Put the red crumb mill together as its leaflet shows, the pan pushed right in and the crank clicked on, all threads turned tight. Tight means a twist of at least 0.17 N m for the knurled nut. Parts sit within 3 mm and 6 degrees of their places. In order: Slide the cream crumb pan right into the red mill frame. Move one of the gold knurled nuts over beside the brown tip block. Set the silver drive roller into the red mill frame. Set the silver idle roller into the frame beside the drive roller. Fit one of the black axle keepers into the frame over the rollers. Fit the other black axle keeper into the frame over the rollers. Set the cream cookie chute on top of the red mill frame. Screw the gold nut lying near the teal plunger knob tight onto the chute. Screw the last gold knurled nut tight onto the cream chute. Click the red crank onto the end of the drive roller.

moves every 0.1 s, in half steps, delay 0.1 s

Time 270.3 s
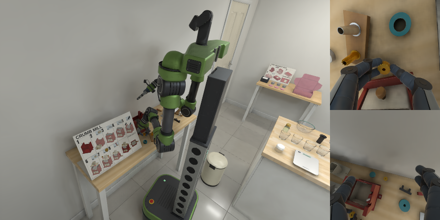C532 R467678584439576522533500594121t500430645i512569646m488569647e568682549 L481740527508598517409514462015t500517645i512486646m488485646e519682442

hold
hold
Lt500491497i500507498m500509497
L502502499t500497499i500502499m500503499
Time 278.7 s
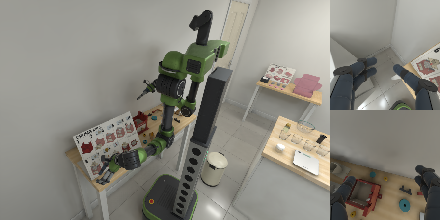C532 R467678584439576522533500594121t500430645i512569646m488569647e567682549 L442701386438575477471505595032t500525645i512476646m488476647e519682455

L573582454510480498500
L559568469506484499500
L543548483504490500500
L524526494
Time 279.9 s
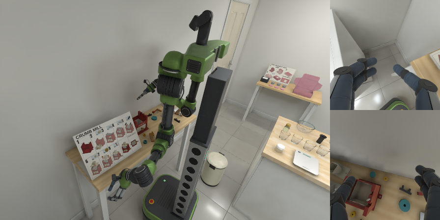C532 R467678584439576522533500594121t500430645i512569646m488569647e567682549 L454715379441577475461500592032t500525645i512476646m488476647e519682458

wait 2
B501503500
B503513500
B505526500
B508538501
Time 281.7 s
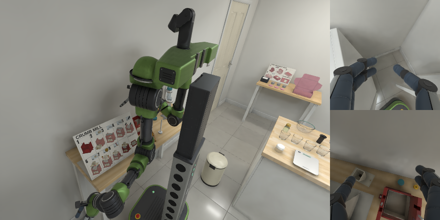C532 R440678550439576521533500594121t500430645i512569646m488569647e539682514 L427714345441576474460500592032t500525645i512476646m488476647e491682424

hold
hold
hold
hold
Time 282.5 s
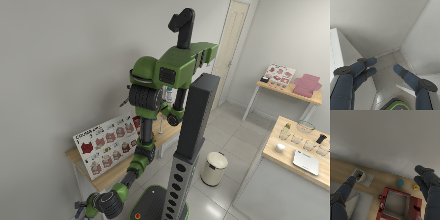C532 R439678551439576523533498594107t500437646i512562647m488562647e539682514 L426715344441577475460500592032t500525645i512476646m488476647e491682424

R523518586525508493500t500512500i500488500m500489500
R539524603528512490500t500512500i500488500m500488500
R554528607529514487500t500512500i500488500m500488500
R567528606528514485500t500512500i500488500m500488500
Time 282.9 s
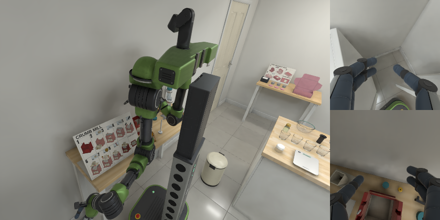C532 R443681565444574536537484591083t500450646i512549647m488550647e538682515 L426715344441577475460500592032t500525645i512476646m488476647e491682424

R573526601526514484500t500512500i500488500m500488500
R581520598525516482500t500512500i500488500m500488500
R584516594525516482500t500503500i500498500m500498500
R587510593527514482500t500510498i500492499m500493499
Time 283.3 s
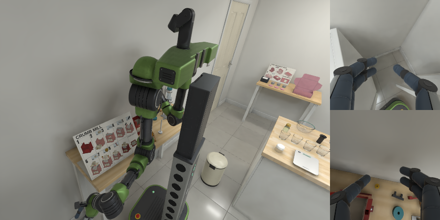C532 R457686584455572552542466584055t500464646i512536647m488536647e539682514 L426715344441577475460500592032t500525645i512476646m488476647e491682424

R589504592527512482500t500503500i500497500m500497500
R593498590529512481500t500504500i500495500m500495500
R593492590529510481500t500505500i500496500m500495500
R594484587528508479500t500518495i500487497m500487497
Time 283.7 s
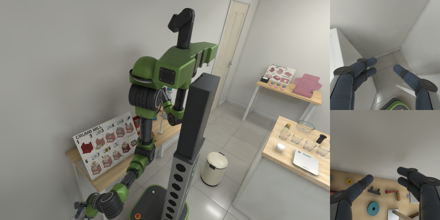C532 R473687600467567566543449574047t500468645i512532646m488533646e540682514 L426715344441577475460500592032t500525645i512476646m488476647e491682424

R594478587528506479500t500504500i500497500m500497500
R595474585529504476500t500495501i500502501m500502501
R594470583528504474500
R595464580529502472500
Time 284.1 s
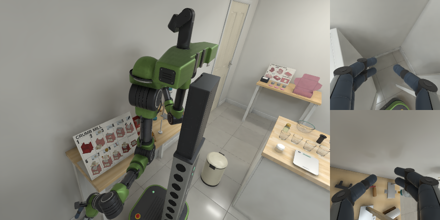C532 R491682617478558578536430562041t500471645i512529647m488529647e538682517 L426715344441577475460500592032t500525645i512476646m488476647e491682424

R595460580529500472500m500501500
R596458578527496468500
R598456577525494467500
R598456572523492463500
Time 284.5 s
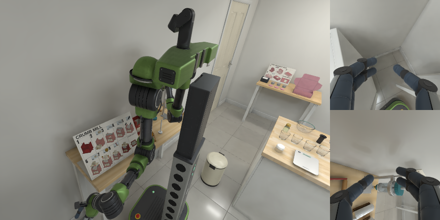C532 R508675631486548587520416550045t500468645i512530647m488530647e537682523 L426715344441577475460500592032t500525645i512476646m488476647e491682424

R599456570520492461500
R597458566517490460500
R595460561514488457500
R592466555509486457500
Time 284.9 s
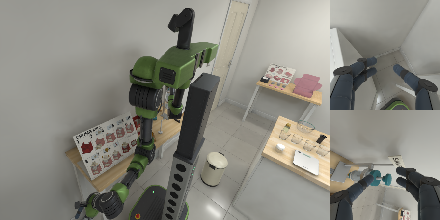C532 R526668643490542590495409541045t500468645i512530647m488530647e538680532 L426715344441577475460500592032t500525645i512476646m488476647e491682424

R588470550505486456500
R586476545501486458500
R581484539497484458500
R578492533490484458500
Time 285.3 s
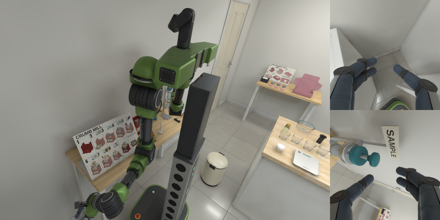C532 R541664652492543590468414539045t500468645i512530647m488530647e540678541 L426715344441577475460500592032t500525645i512476646m488476647e491682424

R576500528487484460500
R571508523483484462500
R567516518479482463500
R562524512476482467500
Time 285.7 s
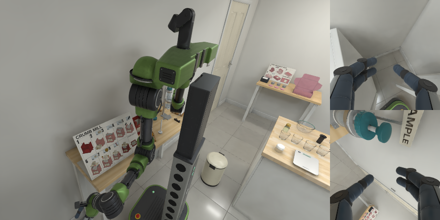C532 R552665656494552585447426542045t500468645i512530647m488530647e542676547 L426715344441577475460500592032t500525645i512476646m488476647e491682424

R558532507473482468500
R553540501470482472500
R547546497468482473500
R542554490465484476500
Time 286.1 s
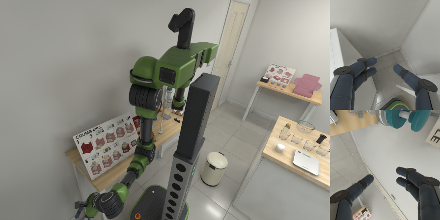C532 R563673657496569572428447546045t500468645i512530647m488530647e545673553 L426715344441577474460500592032t500525645i512476646m488476647e491682424

R537560486464484479500
R532568479461484482500
R527572473460484485500
R522578466459484486500
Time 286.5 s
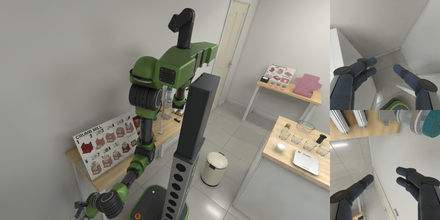C532 R569685653498584554418467548045t500468645i512530647m488530647e546672556 L426715344441577474460500592032t500525645i512476646m488476647e491682424

R518584461459486487500
R513590455458486490500
R508596450457488493500
R505600443457490493500
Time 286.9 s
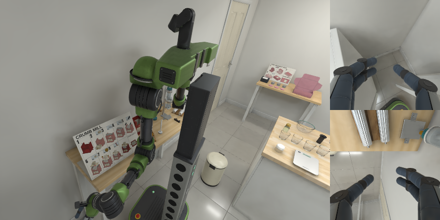C532 R572701645499595531413484546045t500468645i512530647m488530647e545672555 L426715344441577474460500592032t500525645i512476646m488476647e491682424

R500604436458490495500
R495602434462494497500
R494596437467498499500
R493576450474500501500
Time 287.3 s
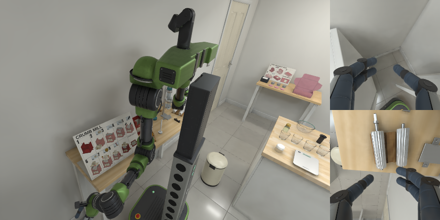C532 R571717635500600510411496545045t500468645i512530647m488530647e545673554 L426715344441577474460500592032t500525645i512476646m488476647e491682424

R495554465483502501500
R498528481
hold
hold
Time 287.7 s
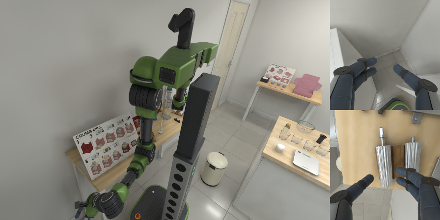C532 R570726630500600500411500546045t500468645i512530647m488530647e544674552 L426715344441577474460500592032t500525645i512476646m488476647e491682424

hold
hold
hold
R499498498
R498498496
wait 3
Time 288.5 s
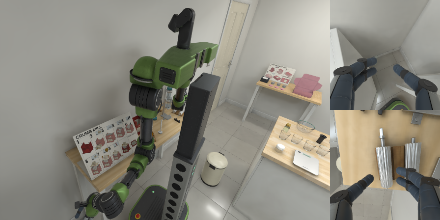C532 R570727629500600500411500546045t500468645i512530647m488530647e544674552 L426715344441577474460500592032t500525645i512476646m488476647e491682424

R500508496
R498518496
R498532495
R497542493
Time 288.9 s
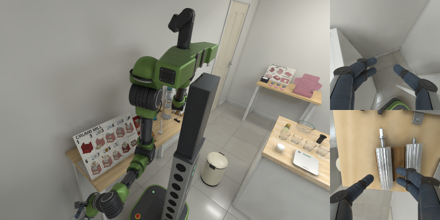C532 R570729629500600500411500546045t500468645i512530647m488530647e544674552 L426715344441577474460500592032t500525645i512476646m488476647e491682424

R497544493
R498538495
R501528497
R502518499
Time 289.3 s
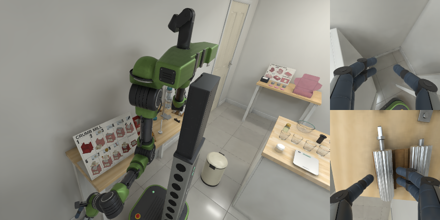C532 R569736628500600500411500546045t500468645i512530647m488530647e544674551 L426715344441577474460500592032t500525645i512476646m488476647e491682424

hold
hold
hold
Rt500504500i500495500m500496500
Rt500508500i500493500m500493500
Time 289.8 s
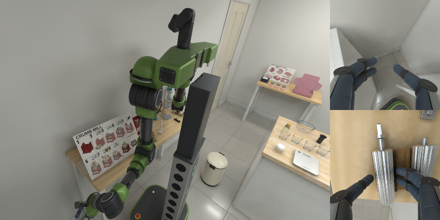C532 R569738628500600500411500546044t500469645i512530647m488530647e544674551 L426715344441577474460500592032t500525645i512476646m488476647e491682424

Rt500509498i500493498m500493498
Rt500502500i500497500m500497500
Ri500495500m500495500
Rt500510498i500492499m500493499
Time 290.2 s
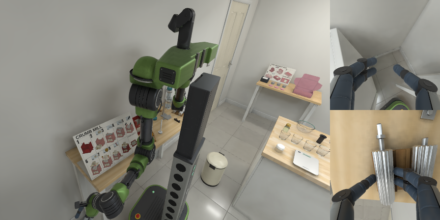C532 R569738628500600500411500546033t500474645i512525646m488525646e544674551 L426715344441577474460500592032t500525645i512476646m488476647e491682424

Rt500524491i500482494m500482494
Rt500534483i500474489m500474489
R501498497t500530485i500475490m500476490
R501490497t500529486m500475490
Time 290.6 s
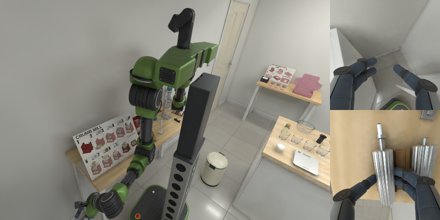C532 R569738628500600500411500546028t500478644i512523646m488523646e544674551 L426715344441577474460500592032t500525645i512476646m488476647e491682424

R499480498t500527488m500476491
R499464498i500476491
R499454498t500526489
R501454497
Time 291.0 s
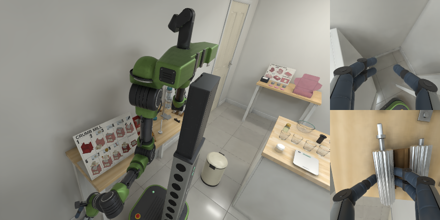C532 R569734628500600500411500546028t500478644i512523646m488523646e544674551 L426715344441577474460500592032t500525645i512476646m488476647e491682424

R501464497
R501478497
Rt500525489i500477491m500477491
hold
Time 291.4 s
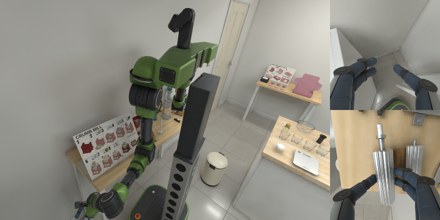C532 R569729628500600500411500546028t500478644i512523646m488523646e544674551 L426715344441577474460500592032t500525645i512476646m488476647e491682424

hold
B500497498
B499488492
B497475483
R507502506500500500500 B495463475
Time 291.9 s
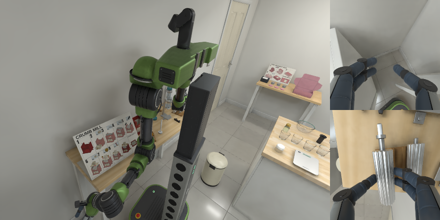C532 R572728629500600500412500547028t500478644i512523646m488523646e546674553 L425715346441577475461500592032t500525645i512476646m488476647e492682426

B494454469
B493449465
B493447464
B494450466
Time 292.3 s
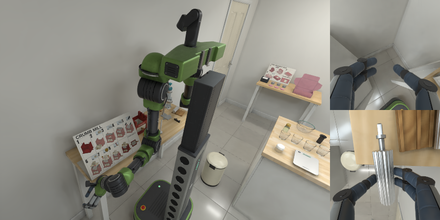C532 R599729641500600500416500555028t500478644i512523646m488523646e566674567 L428715373439577481470500595032t500525645i512476646m488476647e501682445

B495456470
B495465475
B497476483
B499489492
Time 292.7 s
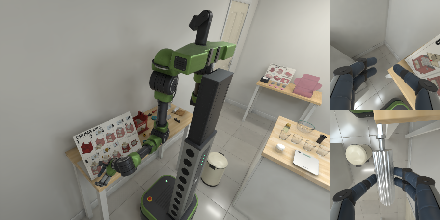C532 R630730651500600500422500563028t500478644i512523646m488523646e590675580 L433714401437576487479500598032t500525645i512476646m488476647e513682466

hold
hold
hold
hold
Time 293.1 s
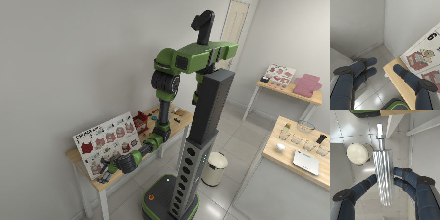C532 R632729651500600500423500563028t500478644i512523646m488523646e591675580 L433715402437577487480500598032t500525645i512476646m488476647e513682466

hold
R504500502
hold
hold
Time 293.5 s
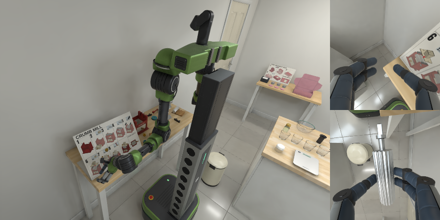C532 R632729651500600500423500563028t500478644i512523646m488523646e591674580 L433715403437576487480500598032t500525645i512476646m488476647e513682467

hold
R498480501502496499500
R499466508504492499500
R482442516508480497500
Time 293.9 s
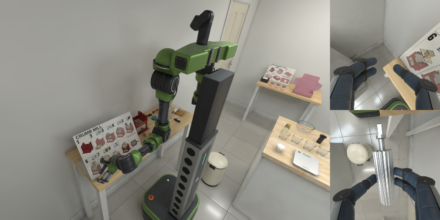C532 R632729651500600500422500563028t500478644i512523646m488523646e591674580 L433715403437577487480500598032t500525645i512476646m488476647e513682467

R461428518509470499500
R438424513508460497500
R423428506504456499500
R413438499502454499500
